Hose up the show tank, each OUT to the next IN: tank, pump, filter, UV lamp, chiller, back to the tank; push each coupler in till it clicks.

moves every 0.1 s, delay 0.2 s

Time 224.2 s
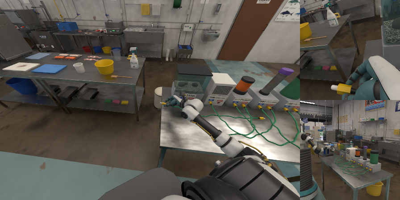C544 R527634379421560513518502598005t512532624i516560625m506545563r490543556l478541551e597613276 E476542

R465454487503502508500
R463455486503503508500i498479491
R463457486502503508500t509523492
R462457487502503508500
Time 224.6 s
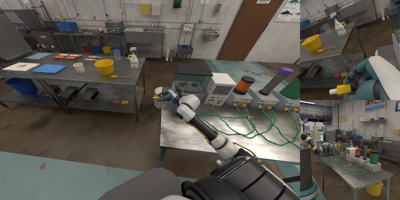C544 R515617375416551518521501598003t510534624i523558625m506545563r490543556l478541551e593617277 E476542

R461456487503502508500t511524491i501479491
R460458487503502507500
R460461488502503507500i504480492
R462465489502503507500
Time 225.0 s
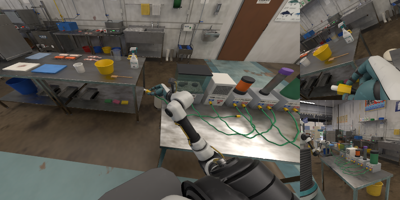C544 R500600370411541523525500597005t513532625i516559625m506545563r490543556l478541551e571631279 E476542

R466470491502502506500
R475479493502501504500t504519493i501485494
R488489496t504512496i499491497l500501499
R497496498
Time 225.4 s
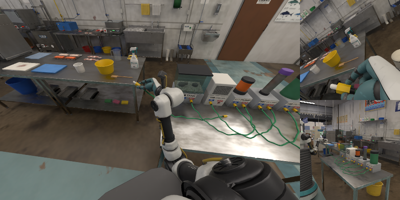C544 R486586366409532527528500596005t515532625i518560625m506545563r490543556l478541551e533636280 E476542

Rt503512497
hold
hold
hold
